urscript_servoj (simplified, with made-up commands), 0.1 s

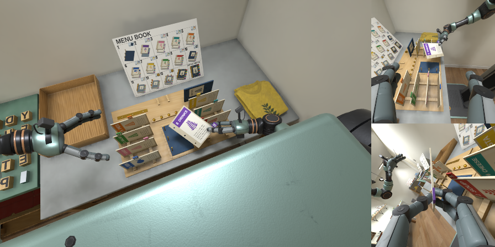R joints -29 37 93 128 -64 26, 335 -226 147, 37 91 -17, 53 -36 -77, 0, tips 0 -7 144, 12 8 146, -12 8 146. L joints -2 37 122 96 -85 30, 381 144 317, 0 -87 -50, -100 0 0, 126, tips 0 75 145, 12 -74 147, -12 -74 147. Torso joints 836. Base. Camera 110 -24 777, 41 -16 -90, -37 -93 0
right: servoj([-0.4988, 0.6505, 1.6247, 2.2352, -1.1189, 0.4613])
right: rq_move(255)
right: set_thumb([0.000, -0.007, 0.144])
right: set_index([0.012, 0.008, 0.146])
right: set_middle([-0.012, 0.008, 0.146])
left: servoj([-0.0289, 0.6542, 2.1269, 1.6753, -1.4884, 0.5254])
left: rq_move(0)
left: set_thumb([0.000, 0.075, 0.145])
left: set_index([0.012, -0.074, 0.147])
left: set_middle([-0.012, -0.074, 0.147])
set_torso([0.836])
set_base([0.000, 0.000, 0.0000])

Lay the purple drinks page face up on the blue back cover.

right: servoj([-0.5371, 0.5113, 1.6200, 2.2515, -1.0448, 0.5807])
right: set_thumb([0.000, 0.019, 0.129])
right: set_index([0.012, -0.013, 0.135])
right: set_middle([-0.012, -0.013, 0.135])
left: servoj([-0.0287, 0.6537, 2.1258, 1.6755, -1.4887, 0.5247])
set_base([0.000, 0.000, 0.0001])
